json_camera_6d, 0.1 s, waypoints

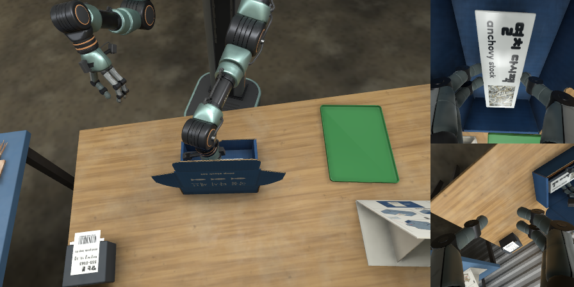R -309 -147 867, 23 73 64, 86 15 -48, 43, tips 0 -31 145, 12 30 146, -12 29 146. L 12 76 930, 22 43 88, -2 -90 44, 54, tips 0 36 145, 12 -36 147, -12 -36 147. Base. Camera 922, -5 -44 -90
{"right": {"position": [-0.309, -0.147, 0.867], "rotation": [0.450, -0.662, 0.599, 0.862, 0.147, -0.485], "gripper": 0.043, "thumb": [0.000, -0.031, 0.145], "index": [0.012, 0.030, 0.146], "middle": [-0.012, 0.029, 0.146]}, "left": {"position": [0.012, 0.076, 0.930], "rotation": [-0.975, 0.112, 0.194, -0.015, -0.896, 0.443], "gripper": 0.054, "thumb": [0.000, 0.036, 0.145], "index": [0.012, -0.036, 0.147], "middle": [-0.012, -0.036, 0.147]}, "base": [0.000, 0.000, 0.000]}

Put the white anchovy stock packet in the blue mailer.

{"right": {"position": [-0.310, -0.147, 0.867], "rotation": [0.454, -0.661, 0.597, 0.861, 0.152, -0.486], "gripper": 0.043, "thumb": [0.000, -0.030, 0.145], "index": [0.012, 0.029, 0.146], "middle": [-0.012, 0.029, 0.146]}, "left": {"position": [0.011, 0.076, 0.929], "rotation": [-0.975, 0.115, 0.191, -0.019, -0.897, 0.442], "gripper": 0.066, "thumb": [0.000, 0.043, 0.145], "index": [0.012, -0.042, 0.147], "middle": [-0.012, -0.042, 0.147]}, "base": [-0.001, 0.000, -0.001]}
